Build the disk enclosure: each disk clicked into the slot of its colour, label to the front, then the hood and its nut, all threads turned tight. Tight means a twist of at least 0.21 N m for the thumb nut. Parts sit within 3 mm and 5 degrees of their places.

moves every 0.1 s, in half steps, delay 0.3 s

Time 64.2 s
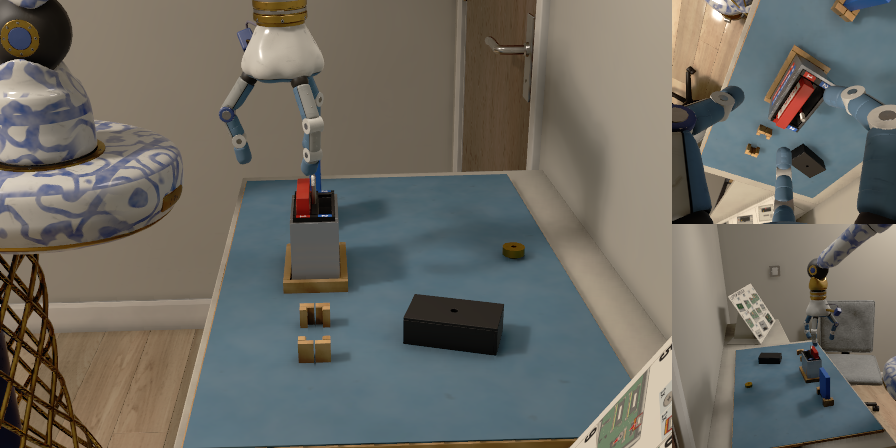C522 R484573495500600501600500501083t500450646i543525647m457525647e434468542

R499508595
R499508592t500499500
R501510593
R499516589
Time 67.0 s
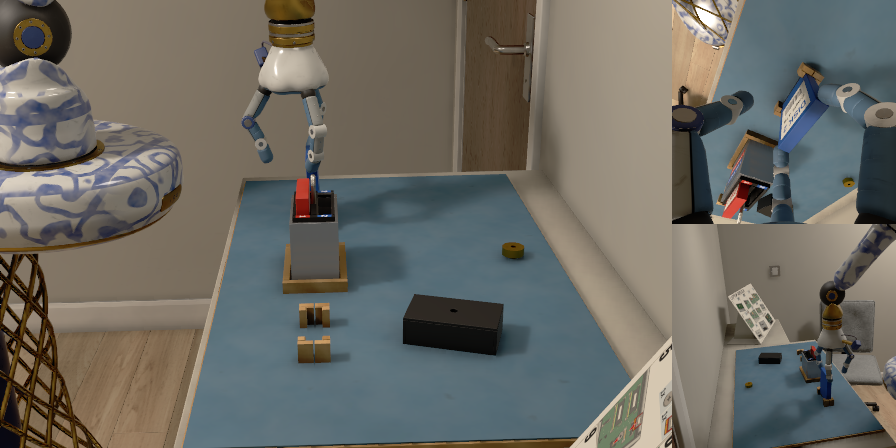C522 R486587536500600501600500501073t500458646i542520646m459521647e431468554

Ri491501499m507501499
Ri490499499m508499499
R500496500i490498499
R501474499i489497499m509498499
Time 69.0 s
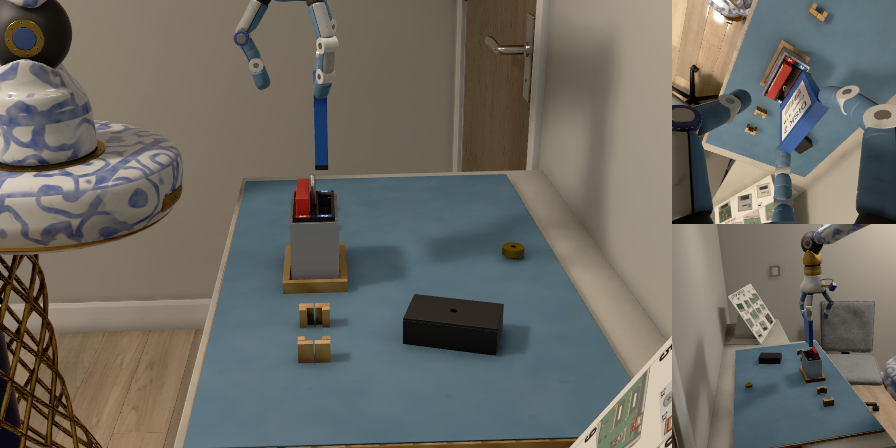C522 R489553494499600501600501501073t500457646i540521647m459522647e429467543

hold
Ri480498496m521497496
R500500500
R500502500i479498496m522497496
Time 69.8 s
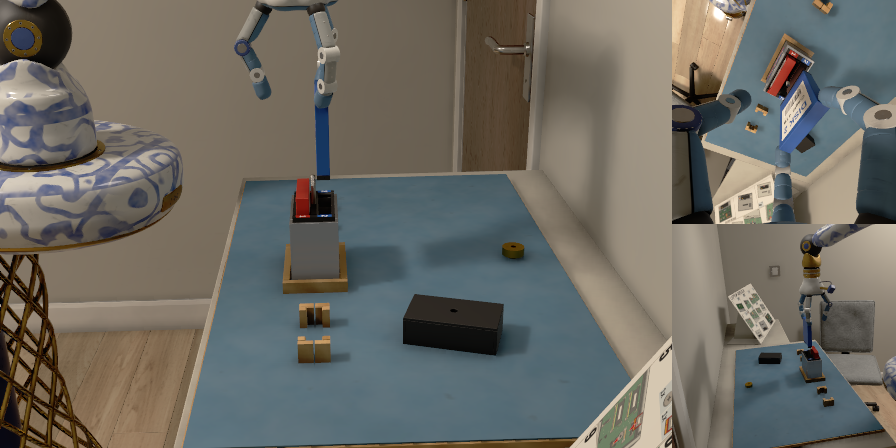C522 R490555494500600501600500501073t500457646i540521647m460522647e430467543

R497534500i477498495m525496495
R499528501
R500522500i476498495m526496494
R499520499
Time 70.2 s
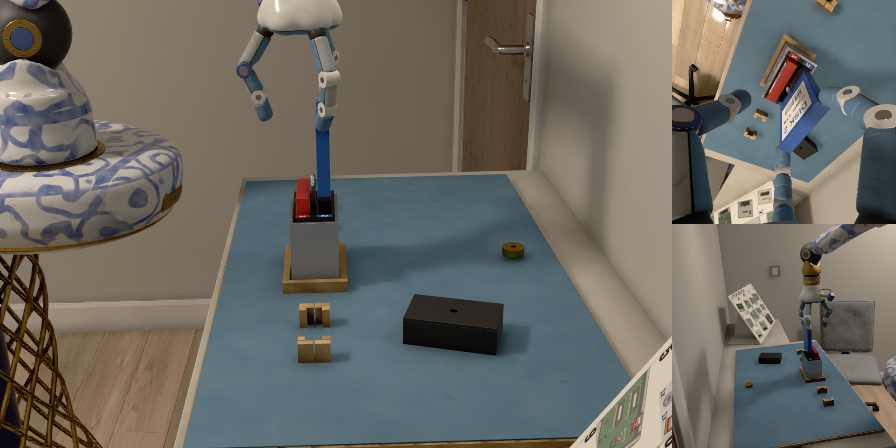C522 R489562493499600501600501500073t500457646i540522647m460522647e433468543

R499518499i475497495m527496494
R499510501
R499502501i474497494m528496493
hold
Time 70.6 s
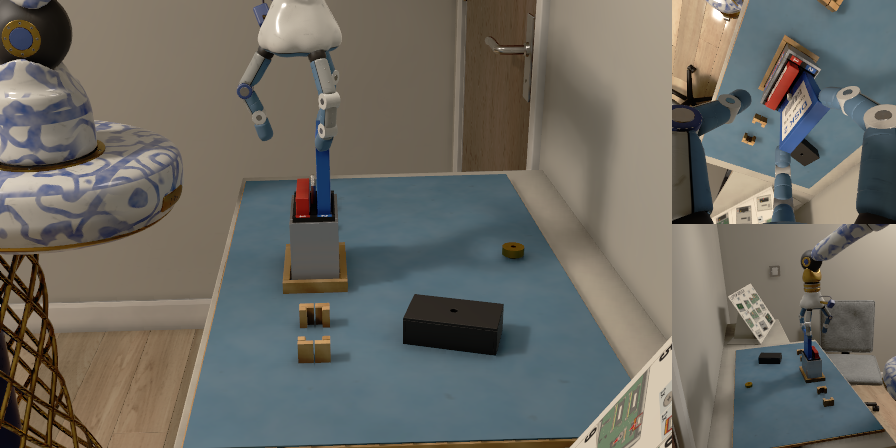C522 R489567493499600501600501501073t500457646i540522647m460522647e435469543

Rm529496493
R500502500i473497494
R500522500
R500542500i472497493m530496492
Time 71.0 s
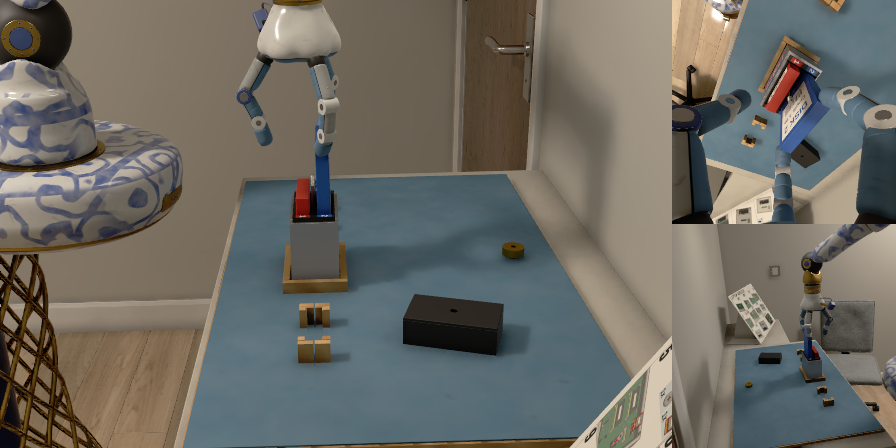C522 R489568494500600501600500500073t500457646i540522647m460522647e436469543

R501556499
R499558499i471497493m531496492
R499546499
R499532499t500496500i473499494m528497493
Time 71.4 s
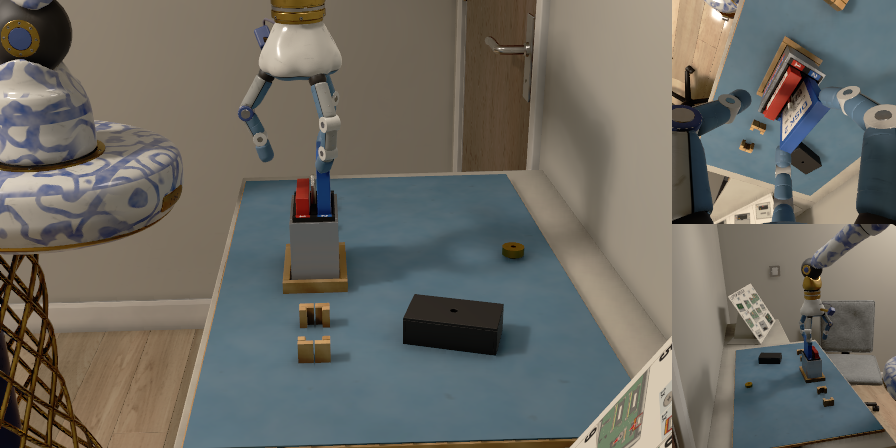C522 R489576494499600501600501500073t500457646i540522647m460522647e440472542

R497516500t500490500i478502495m523500494
R496502501t500491500i479503496m522501495
R494498500i480502496m521501495
R494498500i481501496m520500496
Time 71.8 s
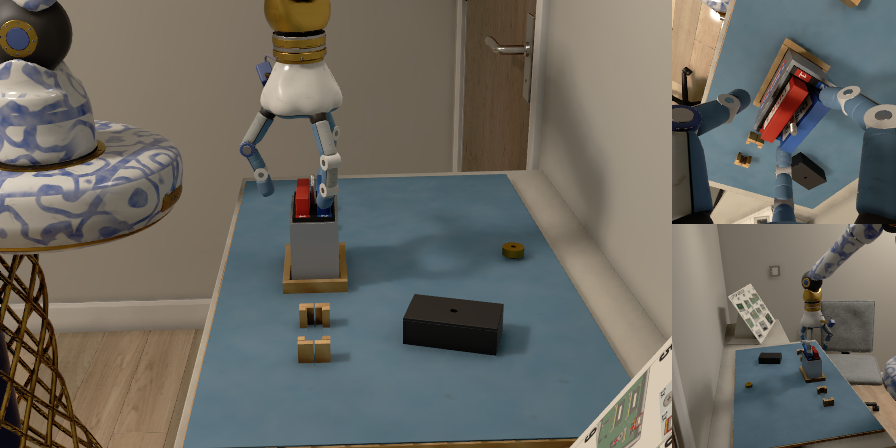C522 R489584493499600501600501501075t500455646i540523647m460523647e444474541

Rm519500496
R496496501i482499497m518499497
R497486500i483499497m516498497e496496507
R503478500i484498497m516498497
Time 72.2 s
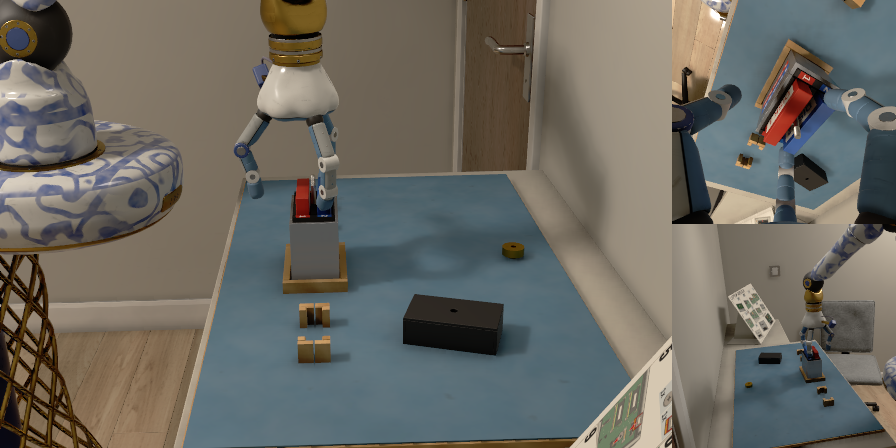C522 R488584493500600501600500501083t500448646i541527646m461527646e443473541

R511480500i485498498m515498498
R517486500500498500500i486498498m514498498
R514492500m513498498
Ri487499498m512498498
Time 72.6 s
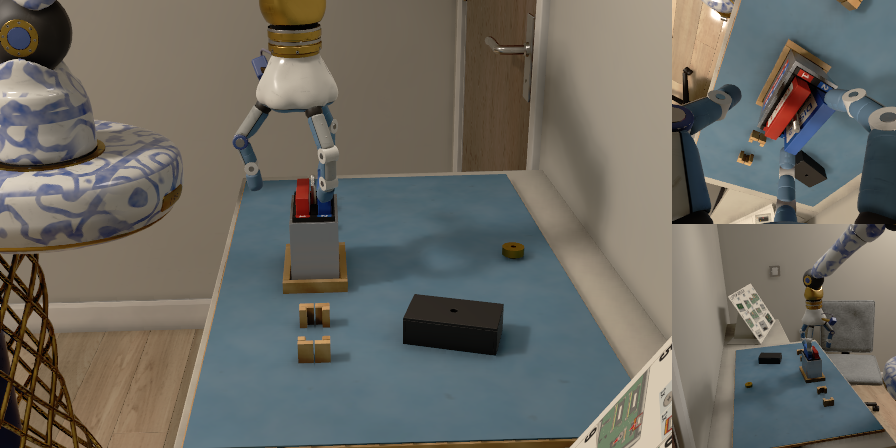C522 R489581493499600501600501501084t500448646i541527646m460527646e442473542

Ri488499499m511498499
Rt500503500i493497499m507497499
Rt500509500i499498500m501498500
Rt500512500i500499500m500499500
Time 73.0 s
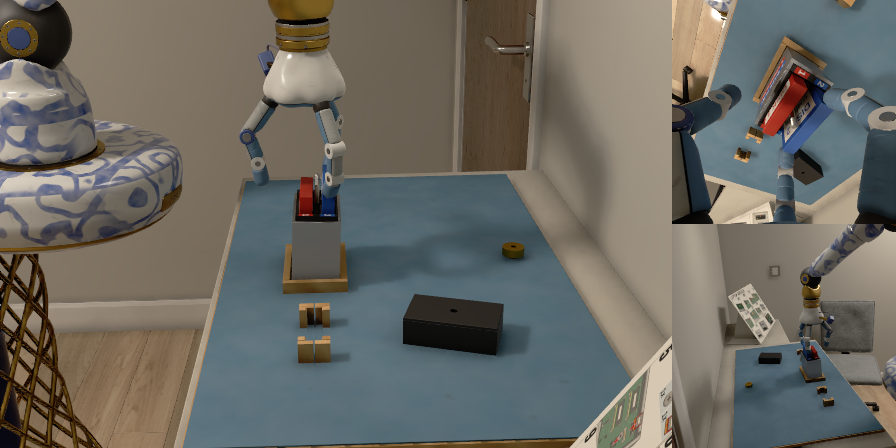C522 R490580493499600501600501501083t500448646i541526646m460526646e443473542

Rt500512500i500501500m500501500
Rt500504500i498500500m502500500
Rt500511498i482490497m518490497
Rt500527490i461477485m539477484
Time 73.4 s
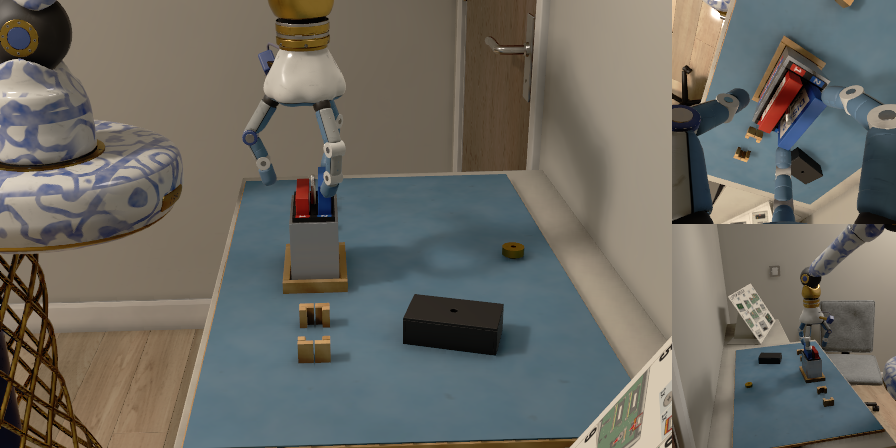C522 R490580493499600501600501502076t500457647i542524646m459523646e443473542

Rt500503500i499500500m501500500
Rt500494503i508504504m492504504
Rt500493504i506504505m493504505
Rt500496502i503501502m497502502
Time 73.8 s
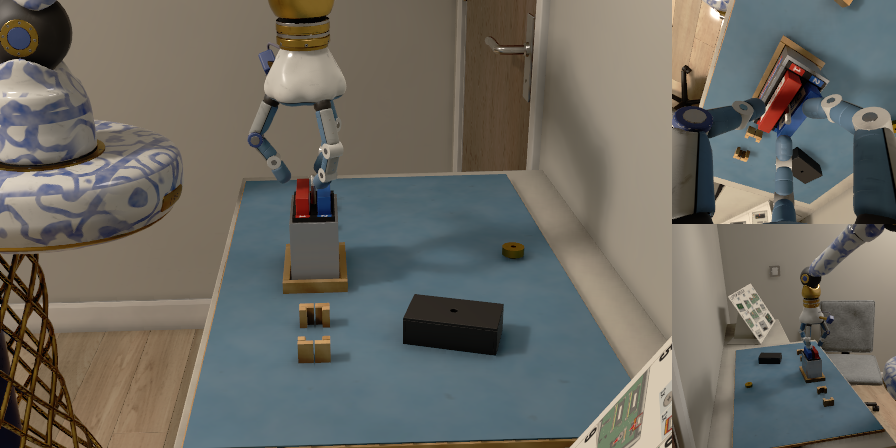C522 R490580494500600501600500501025t500478642i517510640m483510640e443473542

R500506500
R500512500
R500516500t500499500i501501500
R500520500
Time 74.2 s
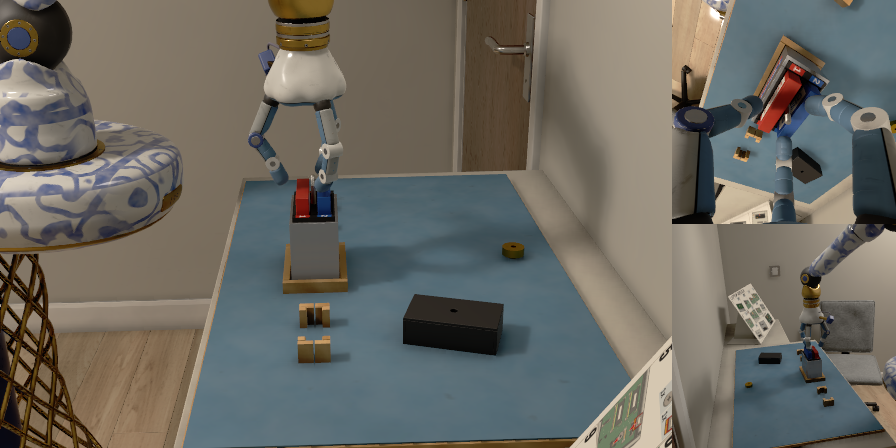C522 R490581494500600501600500502049t500467647i528516646m472516646e443473542

R500526500
R500528500i500502501m498502502
R497528500i500503502
R497526500
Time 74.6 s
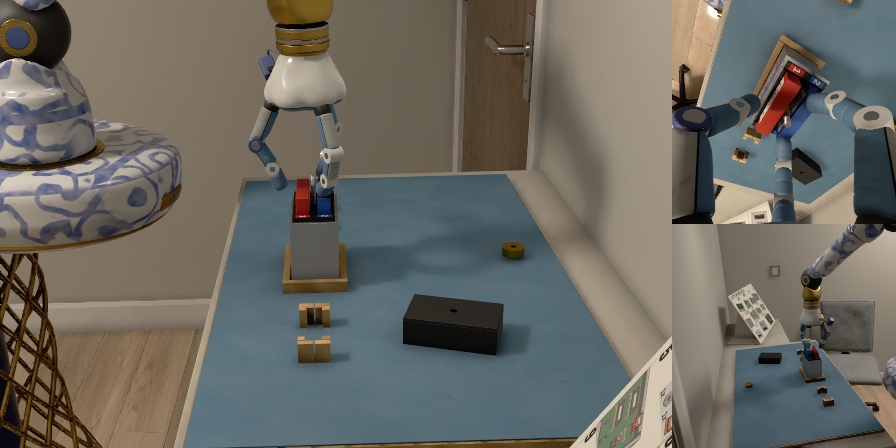C522 R491582493501600500600499502050t500466647i530515645m472515645e444473542

R499516501501500504500i499504503m497504504
R499504501i499504504
R499490501m497504504
R500478500t500497500i503506502m494505503
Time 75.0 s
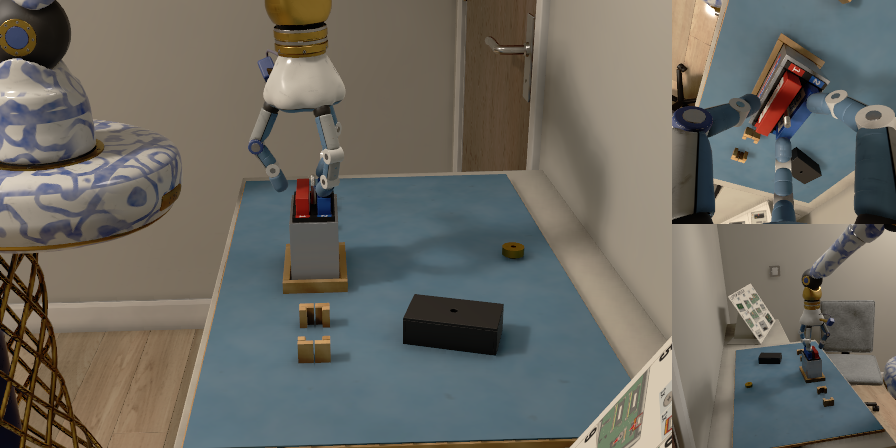C522 R491582493502600500600498502050t500466647i530515645m472515645e443473542

R499470499t500491500i508505500m491505501
R499470499t500486500i512505499m489505499
R500482500t500487500i512504498m490505498
Rm494503498
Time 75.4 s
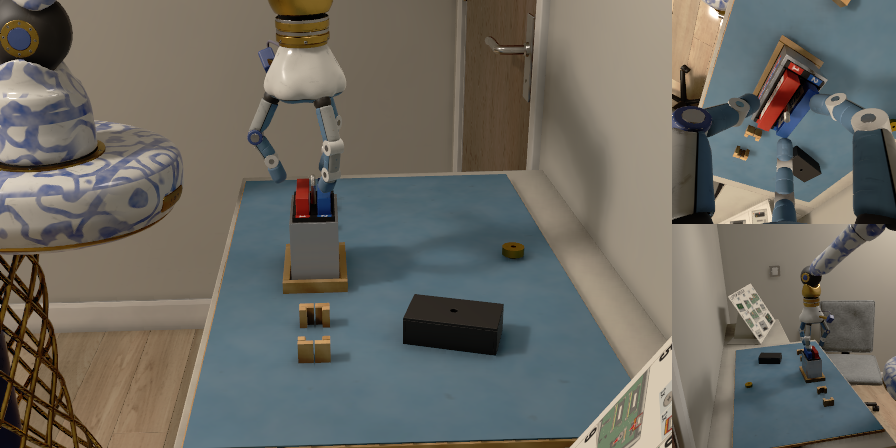C522 R491578494500600501600500501057t500465647i530520648m468520649e442473542

hold
R500500500i501501500
R501498499
R510486490500502500500
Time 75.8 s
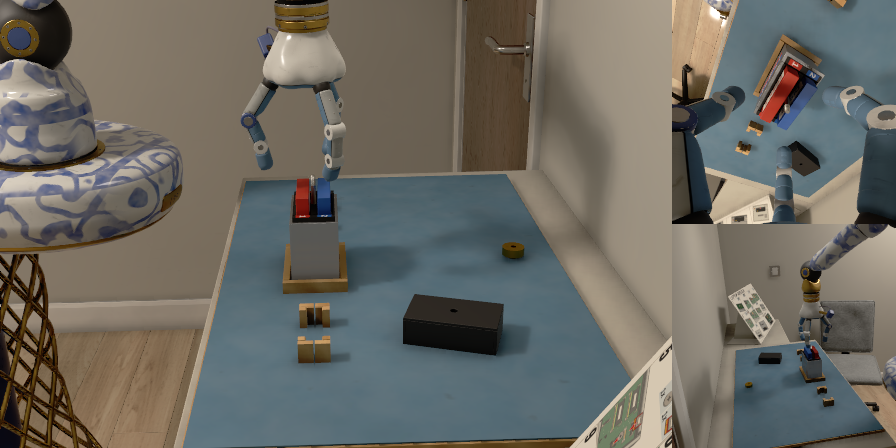C522 R491575493500600501600500501083t500450647i543525646m457525647e440471542

R520478478500506500500
R538494456500510500500
R554518438500514500500
R562532429500516500500e577560465
R561534428499516499500e572566459
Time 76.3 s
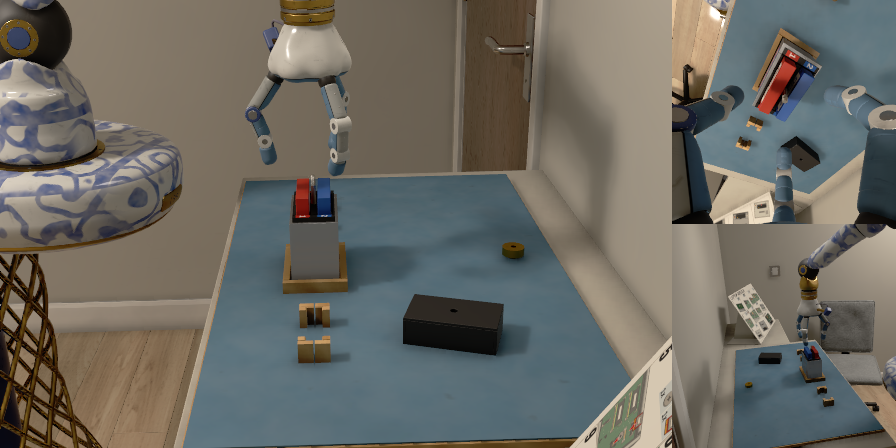C522 R493573491500600501600500499084t500450647i543525647m457525647e441472542

R561534428500516497500e562568452
R561534428500516497500
R561534428499516499500
R560536429499516499500
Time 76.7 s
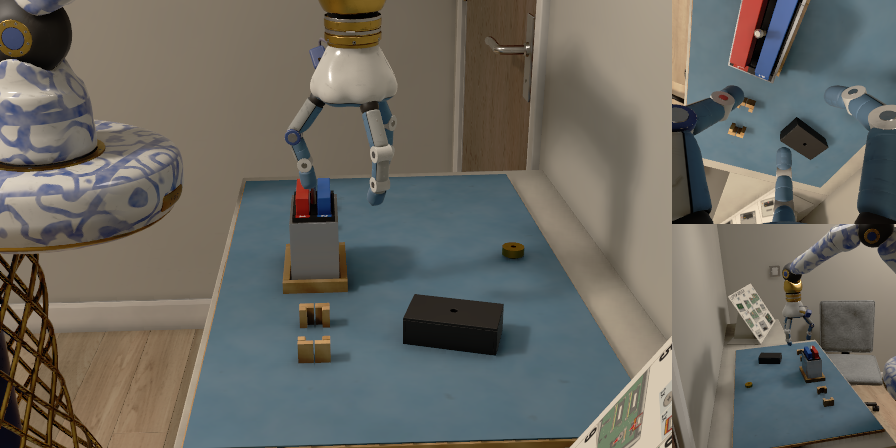C522 R505578477499600501599501488084t500450647i543525647m457525647e457484534

R554548435500516497500
R544560447499512496500
R529560467499508496500
R513548485
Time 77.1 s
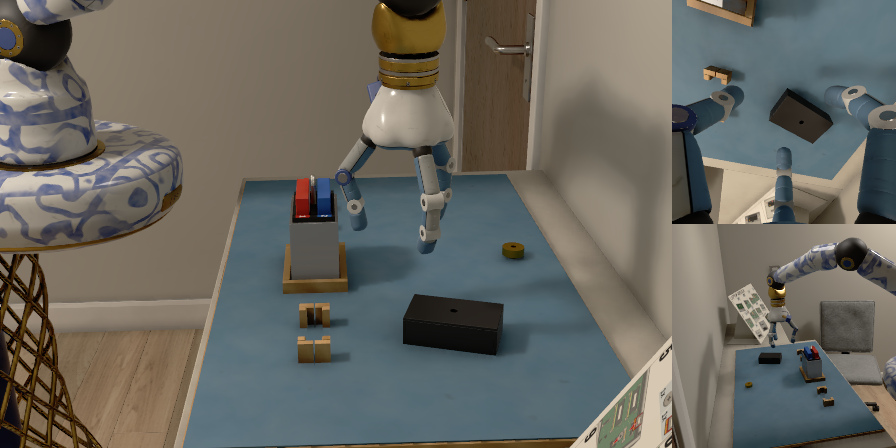C522 R518585462499600501597502477084t500450647i543525647m457525647e467502521

R504528496499502499500
R500510500
hold
hold
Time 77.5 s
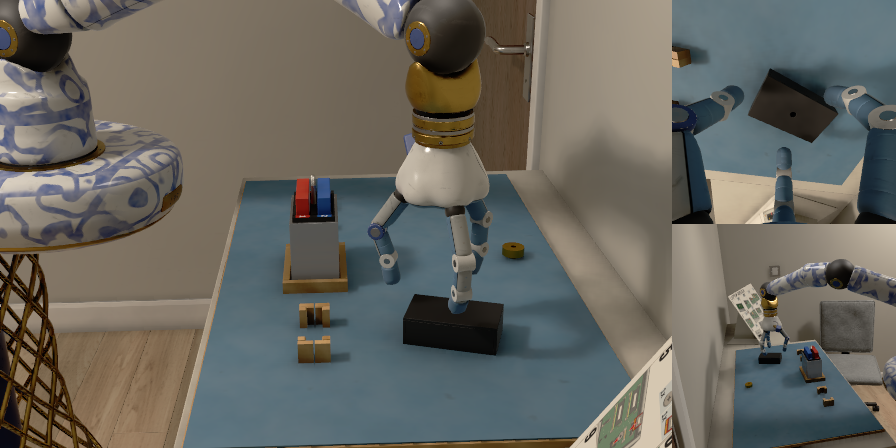C522 R524597454500600501596500471084t500450647i543525647m457525647e471515512

hold
R499502496500498500500
R499506490500496500500
R499516493
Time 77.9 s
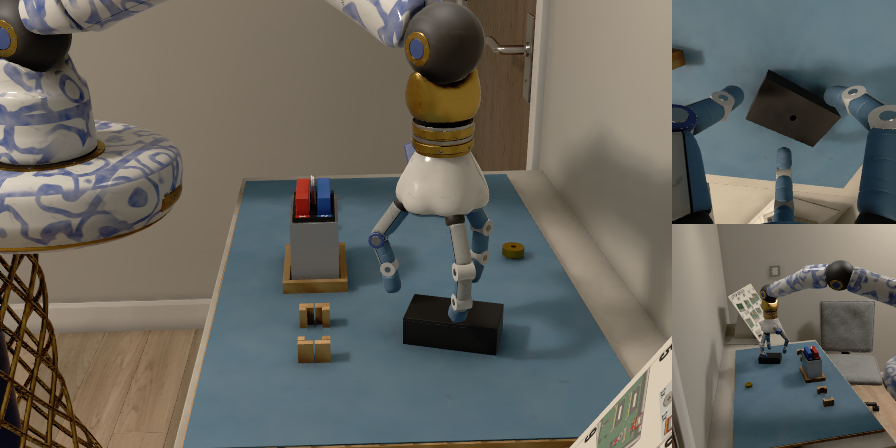C522 R524598454500600501595500470084t500450647i543525647m457525647e471516512

R500526497
R500530500
R500528500
R500518500
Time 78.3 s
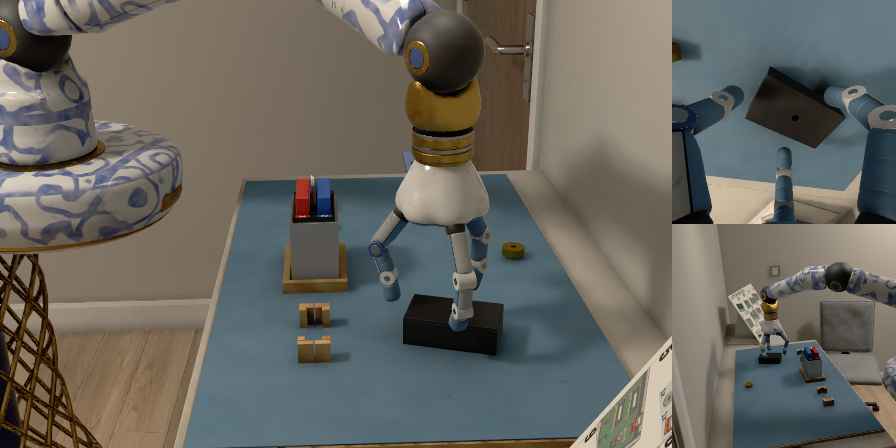C522 R524601453500600501596500472084t500450647i543525647m457525647e471517511

hold
hold
Rt500503500i498498500m502499500
Rt500505500i496497500m504497500
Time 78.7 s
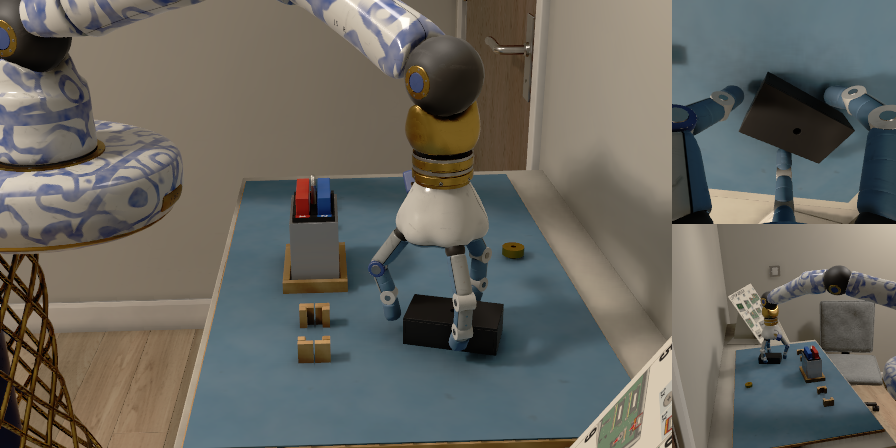C522 R524606452500600501596500472084t500450647i543525647m457525647e472520510

Rt500505500
Rt500505500i496498500m504497500
Rt500505500i496498500m504498500
Rt500505500i496498500m505498500
Rt500505500i496497500m505498500
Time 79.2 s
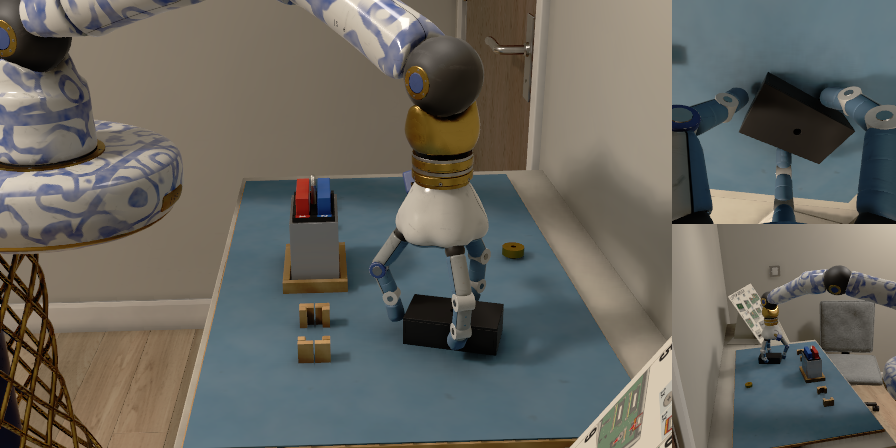C522 R524606453500600501596500472075t500455647i540523647m460523647e472520510

Rt500506500i495497500m504498500
Rt500506500i495497500m504497500
Rt500502499i497499499m503498499
Rt500505498i492496498m509495498
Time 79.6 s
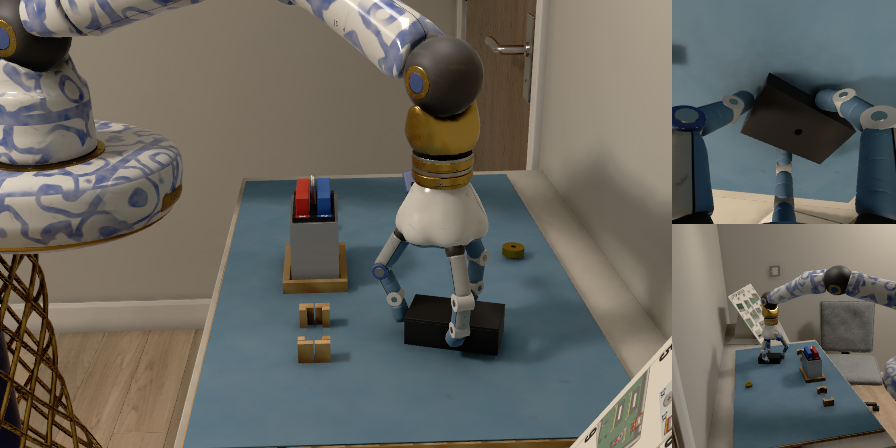C522 R524606453500600501596500472065t500461647i536520647m465520647e472520510

Rt500509497i486493496m514492496
Rt500511497i485492496m515492496
hold
Rm515493496
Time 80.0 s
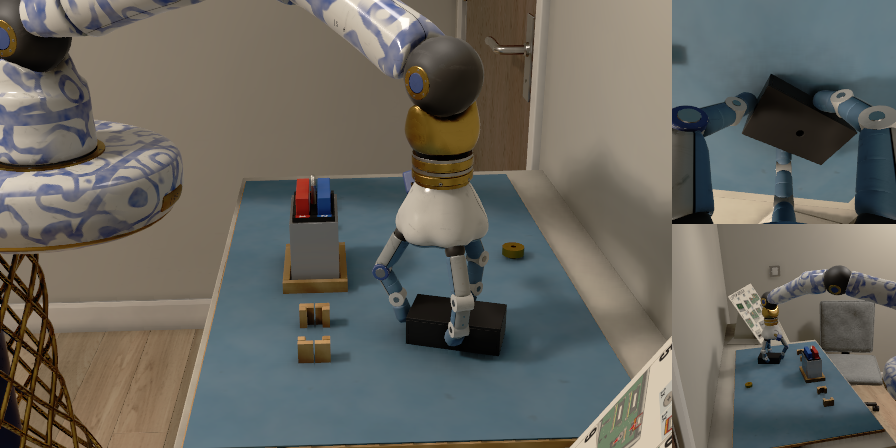C522 R524606453500600501596500472059t500464646i534519646m466519646e472520510

Rt500509498
hold
R500496500
R499472501
R497446503500502500500
R493422510500508500500
R484408518500516500500e488444531
R474408531500526500500
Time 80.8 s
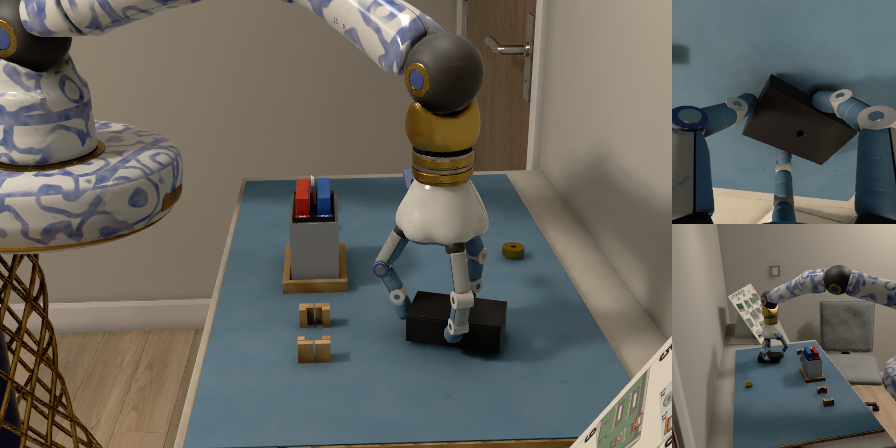C522 R524604453500600501596500472059t500464646i534519646m467519646e472518510

R465418544501538501500i485494496m515494496
R453434558501550501500
R445446570501558501500
R437460576501564501500
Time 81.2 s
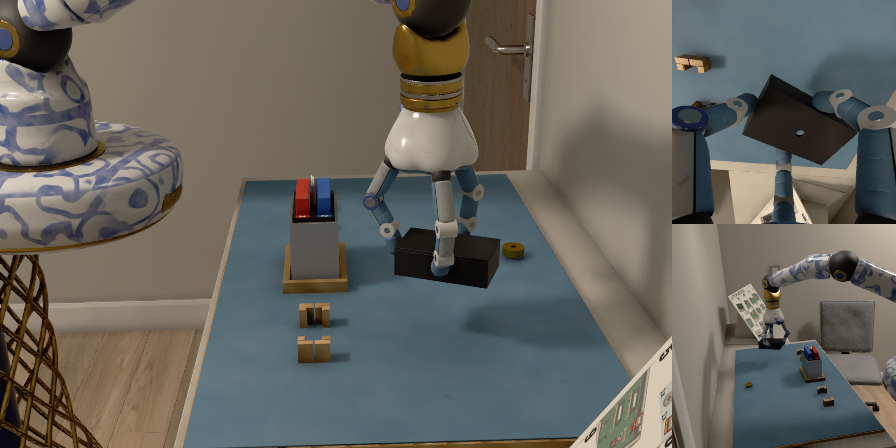C522 R520583458501600500590499457059t500464646i534519646m467519646e467502520

R436472578500568503500e463442583
R436478578501568504500e460450583
R435478579503568503500e452454577
R435480576501566501500
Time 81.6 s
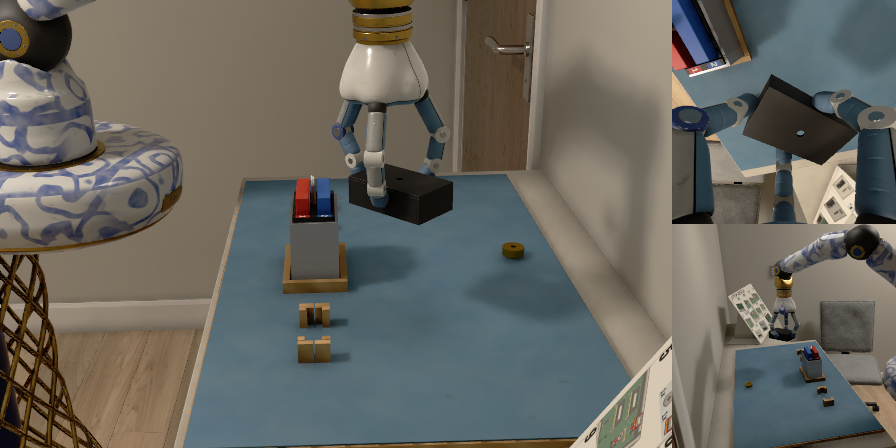C522 R510574471502600500568499426059t500464646i533519646m467519646e461489533

R440488571500562503500m516494496
R458510551501544504500
R478530526503524503500
R494526508
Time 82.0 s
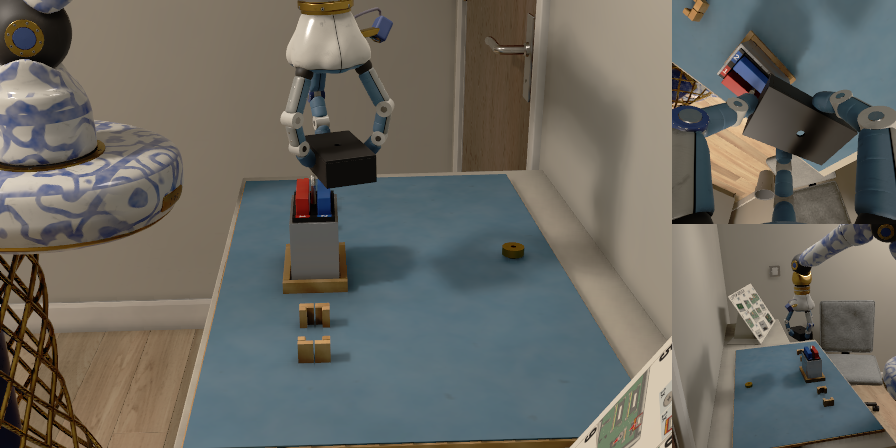C522 R494568490502600500518499402059t500465646i533519646m467519646e447476553

R497510503499502501500
hold
R500498500500500500500
R501500501
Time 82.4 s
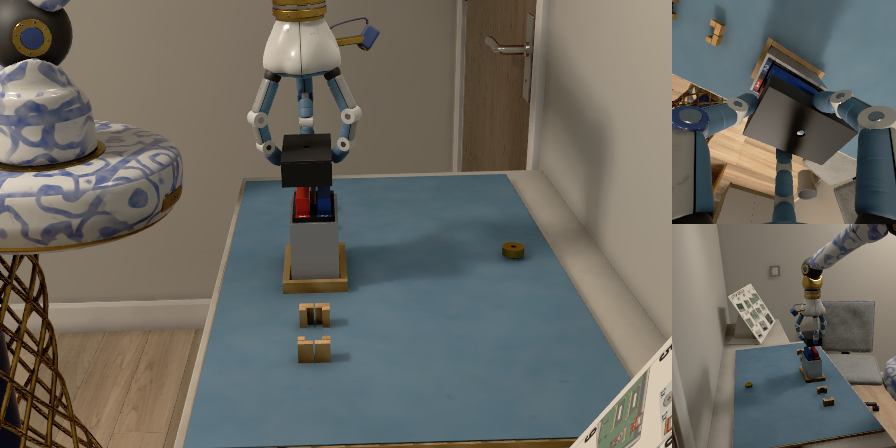C522 R490573495501600501502501400059t500465646i534519646m467519646e446476555

R504506507
R505514514497500500500m516495496
R505520514
R504524513499500499500
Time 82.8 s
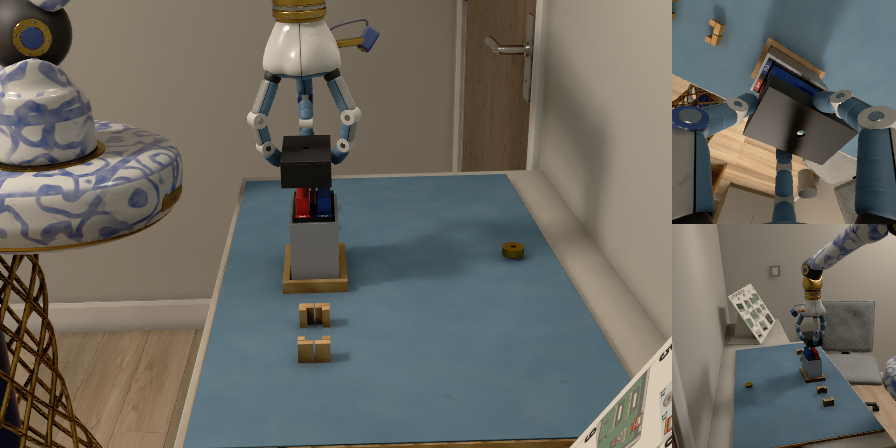C522 R490573495501600500502500400059t500465646i534519646m467519646e446476555

R503526506499500499500
R500526503t500508498i484494496
R499516501
hold
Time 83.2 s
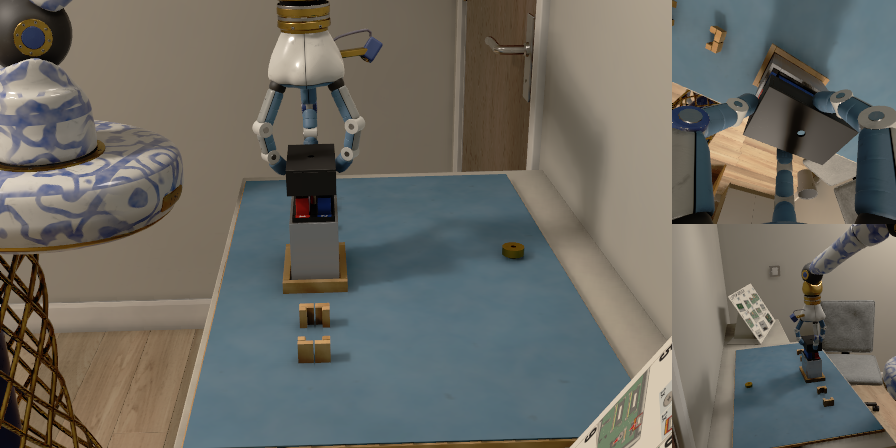C522 R491577498501600499502499400059t500465646i534519646m467520646e447477557

hold
hold
R501502499
R501504499
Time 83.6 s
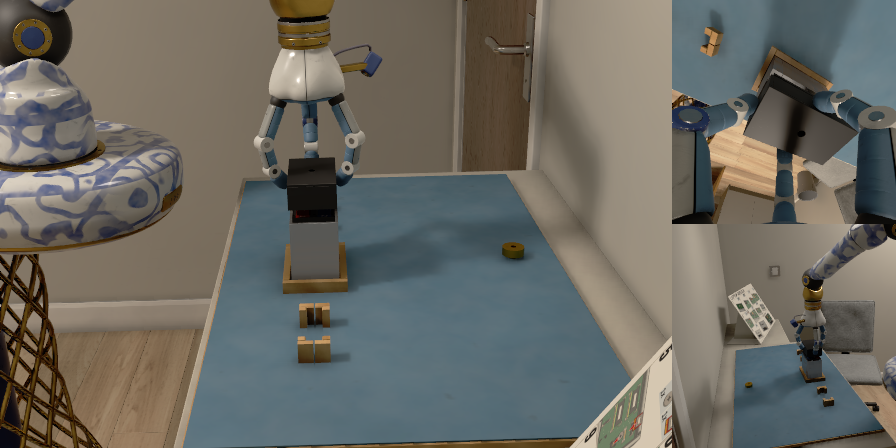C522 R491581498501600498502498400059t500465646i534519646m467520646e449478557

R500508500
R500512500
R500512500
R500508500t500507498i483495495m517494495
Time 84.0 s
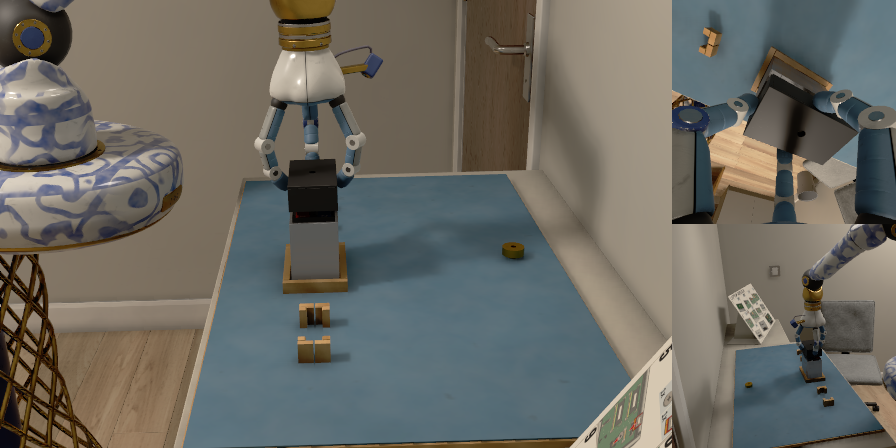C522 R492582498502600498502498400059t500465646i534519646m467520646e449479557

R500506500
R501504501
Ri484495496m516495496e506504506
R500500500
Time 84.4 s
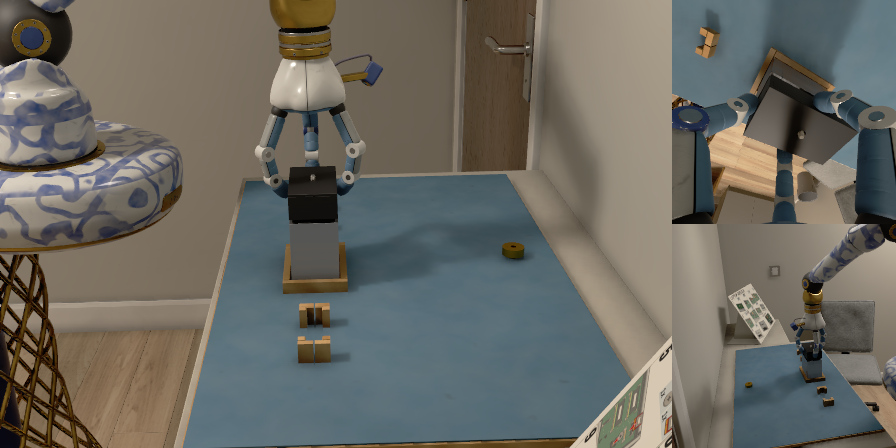C522 R492584498501600498502498400059t500465646i534520646m467520646e450480557

hold
hold
R500502500
R500506500t500505499i487496497m512496497
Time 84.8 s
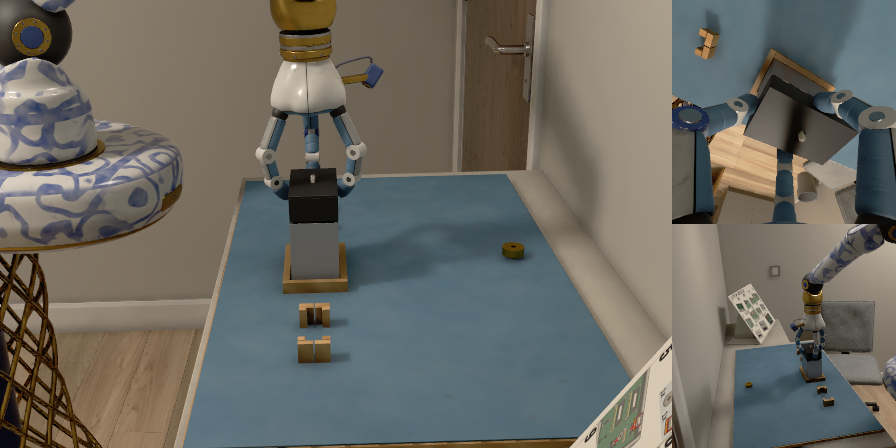C522 R492584498501600498502498400059t500465646i534520646m467520646e451480557

Rt500502499i496499499m504499499
Rt500499500i501500500m499500500
Rt500499500i501501500m499501500
Rt500498500i501501500m499501500
Rt500497500i502501500m498501500
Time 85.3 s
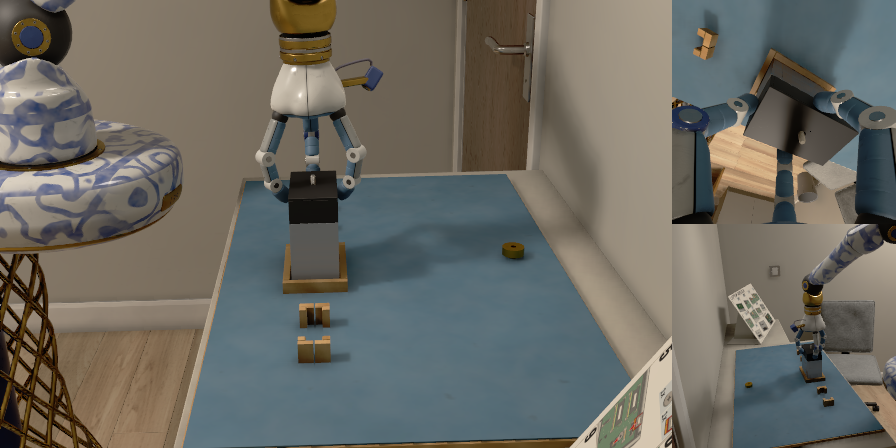C522 R492585498501600498502498400062t500464646i535520646m466521646e451480557

Rt500493500i505503500m495503500
Rt500488500i509505500m491505500
Ri506504500m493504500
Ri503502500m496502500
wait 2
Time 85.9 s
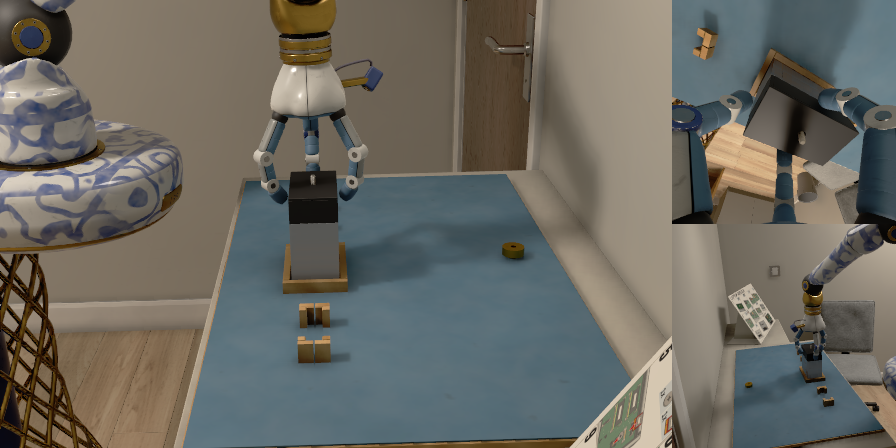C522 R492585498502600498502498400074t500456646i540523646m461523646e451480557

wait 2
R500474500
R503448500
R511438500500490500500
R528444501500476500500t500503500i498498500m502498500
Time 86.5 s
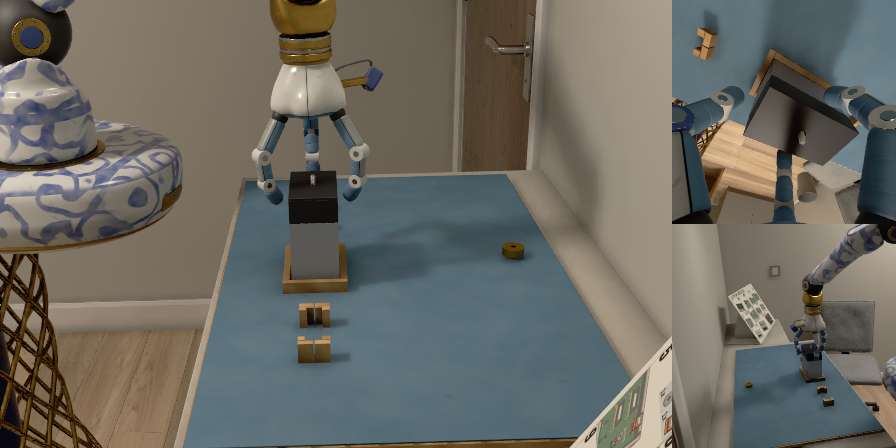C522 R492585498502600498502498400083t500450646i543525646m457525646e451480557

R555474503500454500500t500509500i493496500m507495500
R578508506501434501500t500512500i490494500m510494500
R590528508500424503500t500512500i490494500m510494500e556542477
R593534508500420500500t500511500i490494500m510494500e557548476
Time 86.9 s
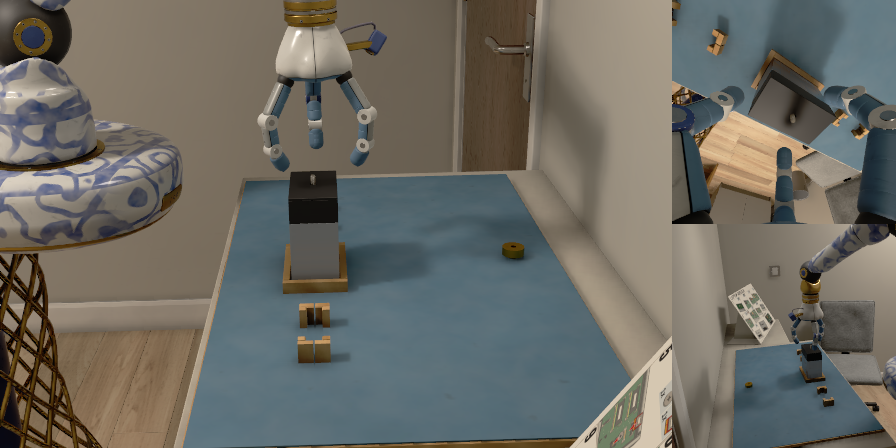C522 R495573498502600498510498401083t500451646i543525646m457525646e447477557

R595536509501416499500t500502500i496498499m504498499e554550470
R595534506501418499500t500505499i492495498m508495498
R597536506500418497500t500502500i497498500m503499500
R599536508500416497500t500503500i497498500m503498500
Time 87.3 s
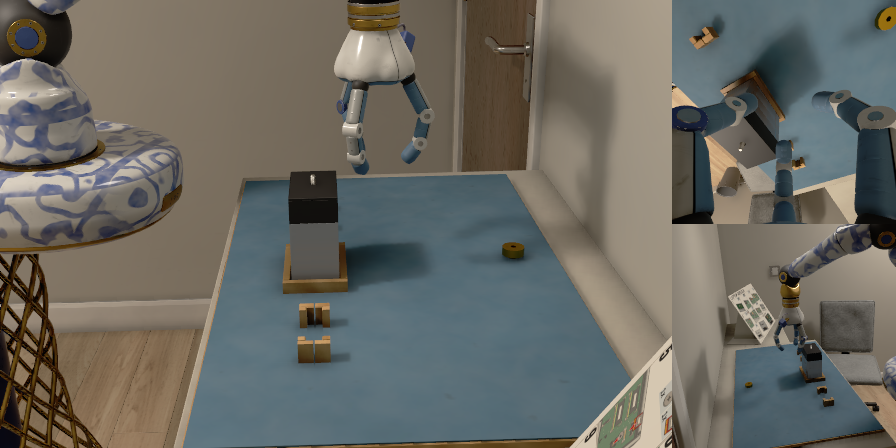C522 R513577500500600499561499421056t500465646i532518647m468518647e457485552

R596536508500416497500t500500501i501501501m499501501
R592538506501420499500t500501500i497499500m502499500
R582548505501430499500t500506499i492496498m508495498
R565558504502446496500t500500501i500500501m500500501
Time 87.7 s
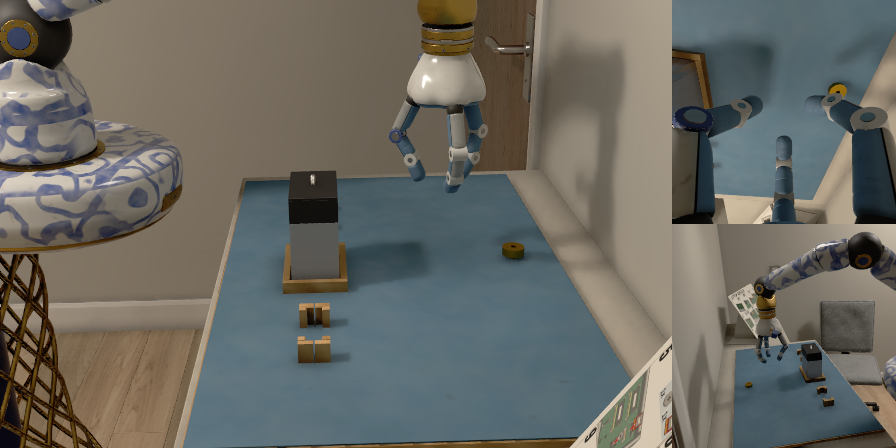C522 R537586501499600500598501479045t500469646i526515646m474515646e471502541

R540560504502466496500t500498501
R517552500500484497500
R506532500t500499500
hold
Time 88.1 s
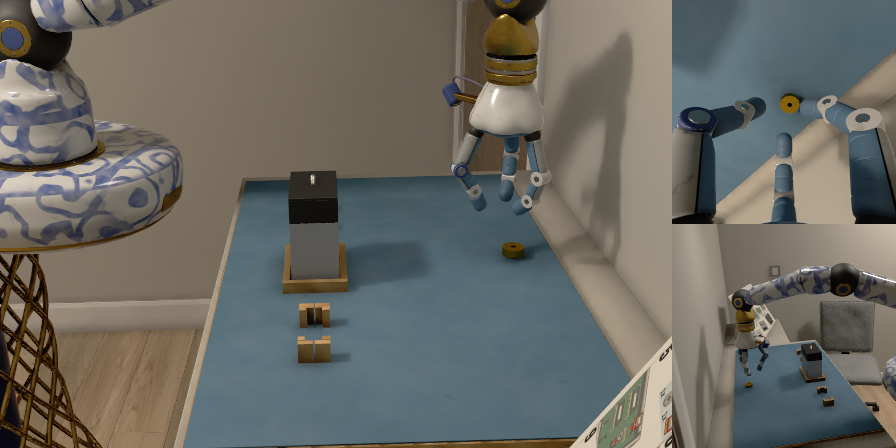C522 R551595502499600501597501522037t500472646i522513645m478513645e478518534

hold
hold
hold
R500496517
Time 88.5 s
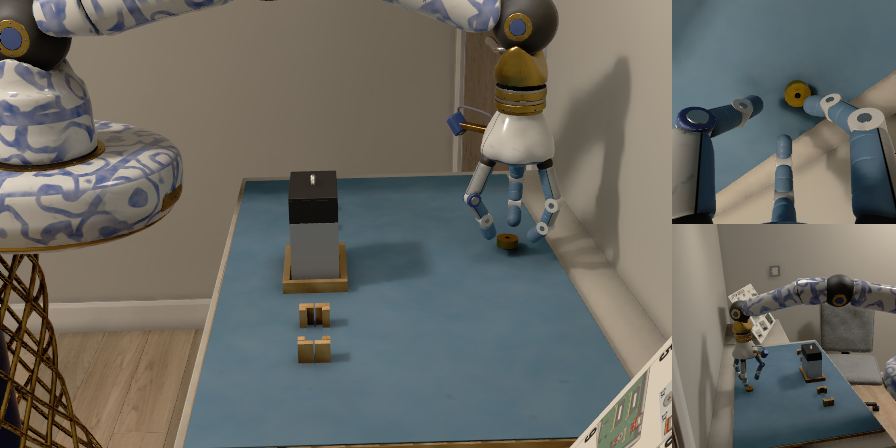C522 R554602503499600500596500529045t500469647i526515647m474515647e480524532

R498492535
R496488554
R496488559e495474547
R496500548e498488538
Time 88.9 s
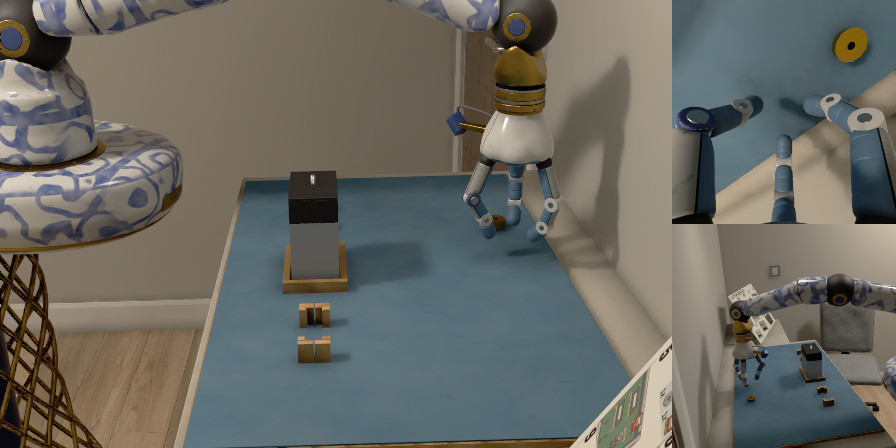C522 R554602504500600501596500529045t500469647i526515647m474515647e480523533

R498512527
R500512511
hold
hold
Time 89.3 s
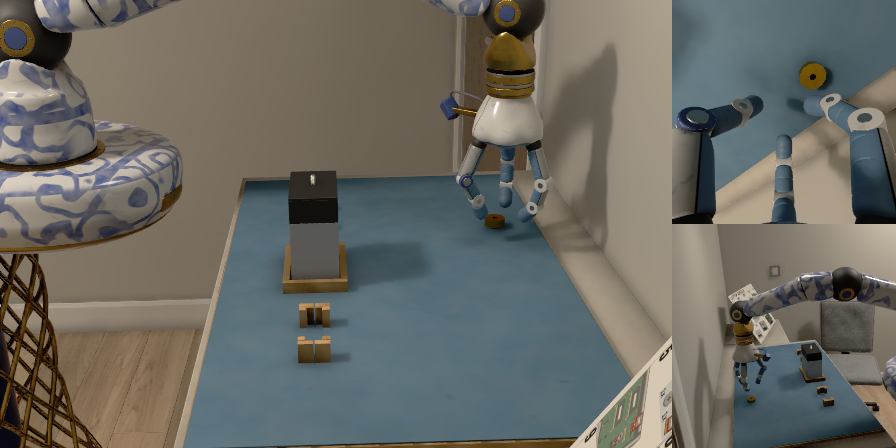C522 R553601515500600500596500529045t500469647i526515647m474515647e479518542

hold
R498494521
R498488541
R498496544
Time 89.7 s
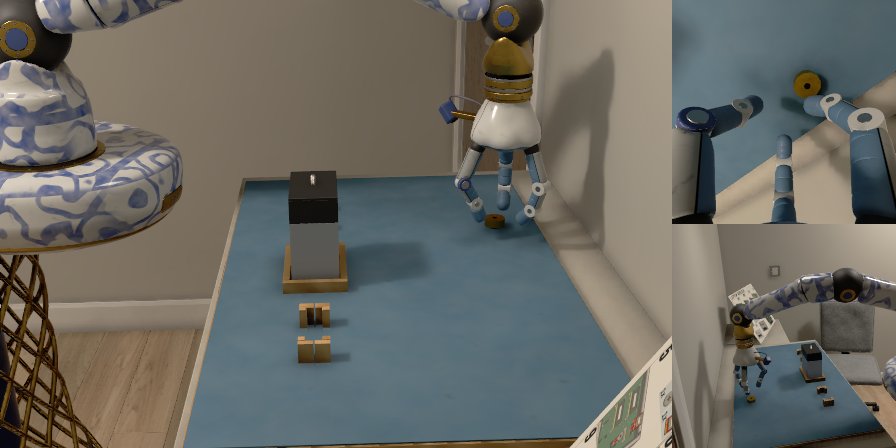C522 R553602517500600500596500529045t500469647i526515647m474515647e479518543

R498508532
R500508517
hold
hold
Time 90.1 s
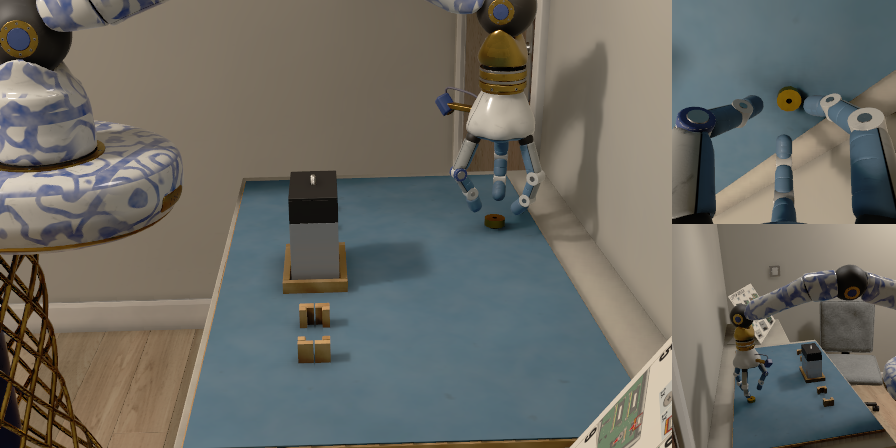C522 R553602525500600500596500529045t500469647i526515647m474515647e478516548

R499514499
R499526501
R500528500
R500524500
